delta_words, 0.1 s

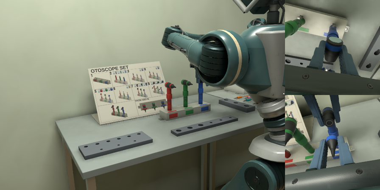R 332 282 1291, -40 43 81, 89 0 45, 21. L 299 278 1357, 0 100 0, 89 0 45, 27. Base. Camera 1248, -1 24 97, 100 5 0

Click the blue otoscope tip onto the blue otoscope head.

R left 4 up 6 away 8 tipaway 5 tipleft 3 close 21 L right 0 tipaway 0 close 27 B500500500
